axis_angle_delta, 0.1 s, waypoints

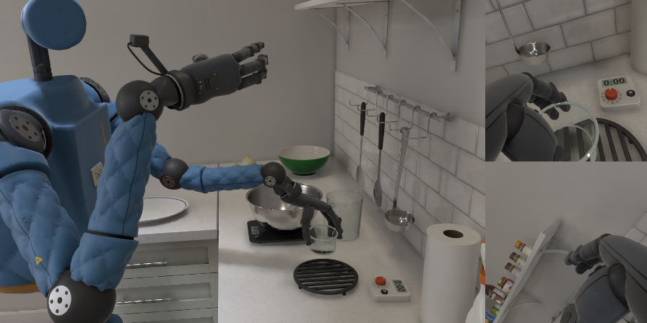R 430 -179 647, 22 96 16, 97 -23 6, 96, tips 17 -13 122, 29 106 124, 6 107 125, -18 107 121. L 664 83 128, 11 -32 -94, -96 -27 -2, 72, tips 16 -5 124, 28 -93 125, 6 -94 125, -16 -89 121. Camera 418 -1027 702, 3 96 -29, 100 -5 -5

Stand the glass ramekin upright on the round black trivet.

right position: 0.0 0.1 0.0; rotation: -0.54 -0.84 0.04 0.1
left position: -0.2 -0.5 -1.2; rotation: -0.94 -0.11 0.34 4.2; gripper: 5.8; thumb: 0.3 -2.9 -0.3; index: -0.1 1.4 0.1; middle: 0.0 1.1 0.0; ring: 0.0 0.0 0.0
